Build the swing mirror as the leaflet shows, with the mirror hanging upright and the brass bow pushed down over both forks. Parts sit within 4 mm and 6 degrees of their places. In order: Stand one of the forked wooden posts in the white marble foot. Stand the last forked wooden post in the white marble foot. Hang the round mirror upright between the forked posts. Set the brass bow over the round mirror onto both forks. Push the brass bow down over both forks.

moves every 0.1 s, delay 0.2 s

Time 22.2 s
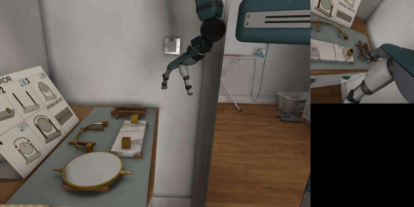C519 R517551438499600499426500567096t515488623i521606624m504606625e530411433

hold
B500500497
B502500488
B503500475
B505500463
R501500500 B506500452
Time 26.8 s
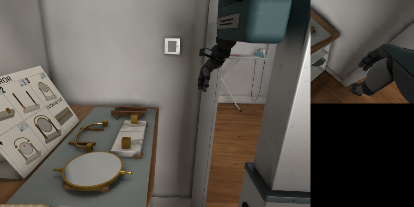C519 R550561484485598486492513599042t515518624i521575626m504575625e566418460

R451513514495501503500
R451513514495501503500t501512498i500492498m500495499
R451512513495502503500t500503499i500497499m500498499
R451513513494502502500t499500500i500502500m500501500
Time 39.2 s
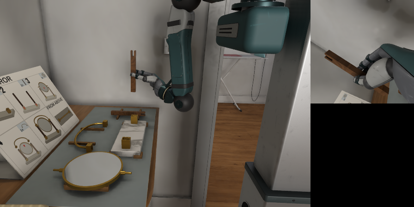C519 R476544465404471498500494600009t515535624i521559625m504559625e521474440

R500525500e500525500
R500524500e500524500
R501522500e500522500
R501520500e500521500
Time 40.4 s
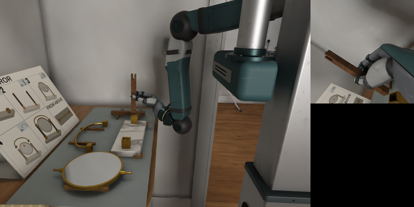C519 R476566465404471498500494600009t515535624i521559625m504559625e522497440

R502507498499500500500
R502508498
R501509499499500501500
R501510500500500501500
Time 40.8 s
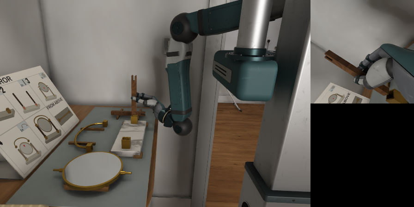C519 R476568464404471498499495600009t515535624i521559625m504559625e522498440

R501511500
hold
hold
R500500500
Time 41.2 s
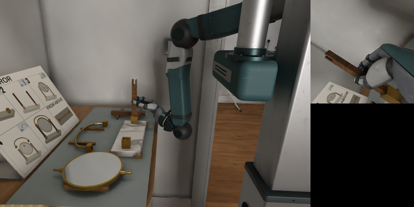C519 R477572464405470498499494600009t515535624i521559625m504559625e522503439

hold
R500501500
R500507500
R500513500
R500515500
R500514500t500511497i500492498m500495498
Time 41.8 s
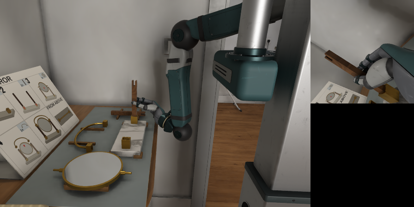C519 R477573464405470498499494600009t515535624i520559625m504559625e523505439

Rt500504499i500497499m500498499
Rt500499500i500501500m500501500
R501501500500500500500t499497500i500503500m500503500
Rt499495500i500505500m500505500
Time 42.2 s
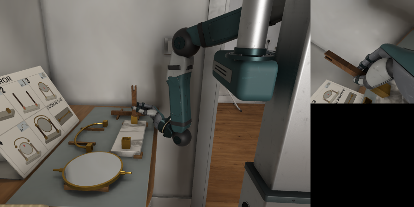C519 R476578464405470498499494600010t516535624i521560625m504560625e523510438

Rt499487500i500512500m500511500
Rt500490500i500508500
hold
hold
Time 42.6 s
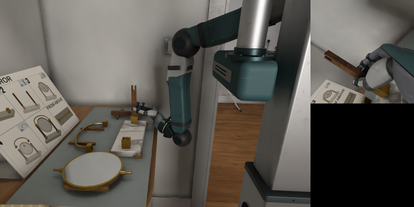C519 R477579464405470498499494600023t515528625i521566625m504566625e524510438

hold
Rm501500500
hold
hold
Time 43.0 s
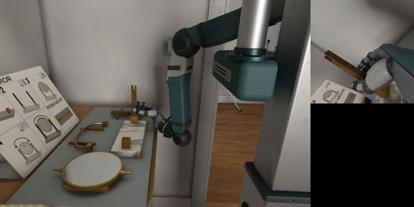C519 R477579464405470498499494600034t515522625i521571625m504572626e524510438

hold
hold
R510497499500503492500t500501500m500499500
R519495499502505482500
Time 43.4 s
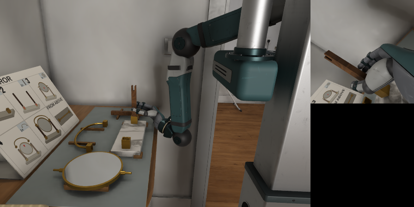C519 R477579464405470498499494600034t515522625i521571625m505572626e524510438

R518494500508507473500
R513495502514506466500t500501500
R509496502517503463500
R509496502517500462500
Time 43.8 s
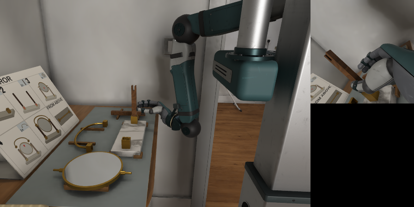C519 R483578464400501505505487599033t515523625i521571625m505571626e523499442

R507496503516497462500
R505497504516494462500
R501498507515491462500
R498498509514488462500
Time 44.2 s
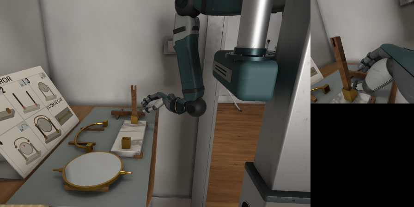C519 R487578466416553511489465593033t515523624i521571625m505571626e525479444

R495498511513485462500
R493499514512483463500
R490499516511480464500
R488500518510478465500
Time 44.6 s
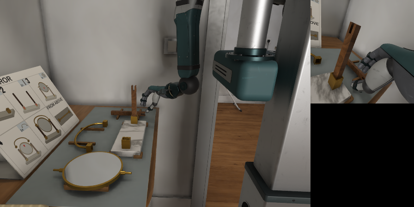C519 R487579470455588513451464580032t515523624i521571625m505571626e529458442

R486501519508476467500
R485501520507474468500
R485502518506471469500
R486502515504469471500
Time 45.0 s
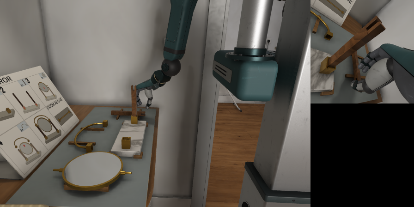C519 R484580479499598517416489553032t515523624i521571625m505571626e532448439

R488503512503468473500
R490503510502467475500
R492503508501465477500
R493503506500464478500
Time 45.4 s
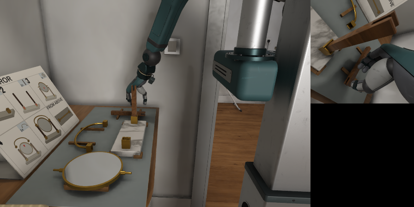C519 R479581486529591530404527510032t515523624i521571625m505571626e530450439

R495503503498463480500
R496503501497462482500
R497503500496462483500
R498502499494462485500
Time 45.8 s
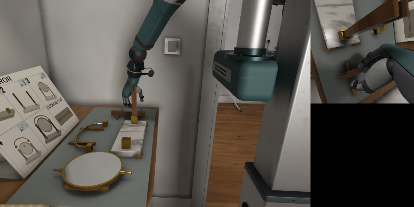C519 R477582489535581546426554461032t515523624i521571625m505571626e526459439

R499502499492463486500
R499502500491465488500
R499501501492471492500
R500500500494479495500
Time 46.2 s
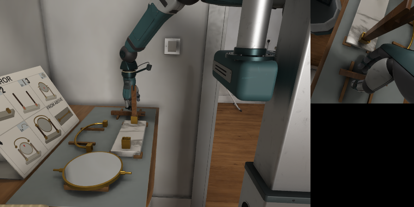C519 R475583489523580555472560425032t515523624i521571625m505571626e523468440

R500500500496489497500
hold
hold
hold
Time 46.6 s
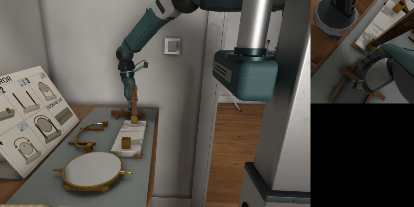C519 R475583489515583553497554416032t515523624i521571625m505571626e522474440

R495508503500501500500
R490516507
R490522508500501500500
R492522507
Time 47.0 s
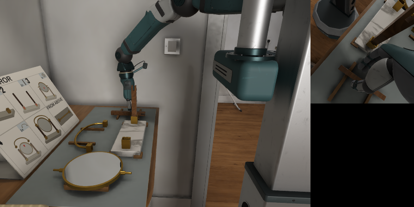C519 R473585490516583553496554416032t515523624i521571625m505571626e522477440

R496520503
R499517501t500505500i500495500m500495500
R500511500
R500505500t500505500i500495500m500494500
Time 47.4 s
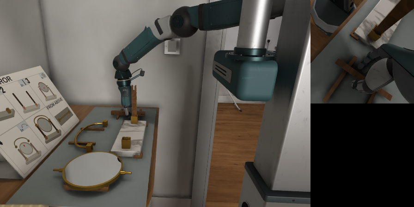C519 R470594492516583553496554416032t515524624i521571625m505571626e522494441

Rt500505500i500495500m500495500
R500501500t500504500i500495500m500495500
Rt500504500i500495500m500494500
Rt500505500i500495500m500494500
